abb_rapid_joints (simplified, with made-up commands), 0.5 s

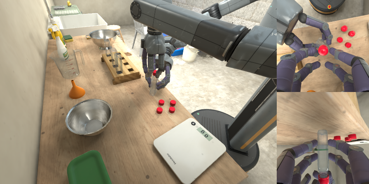R joints 54 16 -85 89 84 -26 -123, 561 308 56, 4 88 -47, -100 5 0, 25, tips 22 -22 175, 22 22 175, -22 22 175, -22 -22 175. L joints 45 63 -44 97 -108 96 148, 580 324 135, 0 0 -100, -55 84 0, 34, tips 22 26 176, 22 -28 176, -22 -16 173, -22 15 173. Torso joints 689. Camera 454 852 490, 25 -70 -67, -94 -35 2
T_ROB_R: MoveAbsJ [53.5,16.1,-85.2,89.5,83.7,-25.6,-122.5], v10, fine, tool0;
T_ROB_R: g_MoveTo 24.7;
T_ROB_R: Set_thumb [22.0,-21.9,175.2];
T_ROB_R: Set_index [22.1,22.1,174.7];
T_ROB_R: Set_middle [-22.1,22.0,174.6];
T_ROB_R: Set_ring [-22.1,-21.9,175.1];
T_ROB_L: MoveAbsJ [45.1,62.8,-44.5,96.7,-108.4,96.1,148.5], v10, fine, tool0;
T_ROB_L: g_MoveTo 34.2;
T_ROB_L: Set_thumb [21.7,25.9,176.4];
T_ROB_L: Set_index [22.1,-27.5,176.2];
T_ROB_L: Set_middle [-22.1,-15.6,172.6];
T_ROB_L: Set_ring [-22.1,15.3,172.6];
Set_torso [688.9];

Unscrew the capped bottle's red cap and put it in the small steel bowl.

T_ROB_R: MoveAbsJ [53.5,16.1,-85.2,89.5,83.6,-25.6,-122.5], v10, fine, tool0;
T_ROB_R: g_MoveTo 9.8;
T_ROB_R: Set_thumb [22.1,-5.8,168.4];
T_ROB_R: Set_index [22.1,0.3,166.2];
T_ROB_R: Set_middle [-22.1,0.5,166.3];
T_ROB_R: Set_ring [-22.1,1.6,165.5];
T_ROB_L: MoveAbsJ [48.1,61.6,-48.2,96.9,-108.2,95.8,100.2], v40, fine, tool0;
T_ROB_L: g_MoveTo 36.4;
T_ROB_L: Set_thumb [21.7,27.9,175.4];
T_ROB_L: Set_index [22.1,-27.7,175.2];
T_ROB_L: Set_middle [-22.1,-27.2,175.6];
T_ROB_L: Set_ring [-22.1,27.6,175.6];
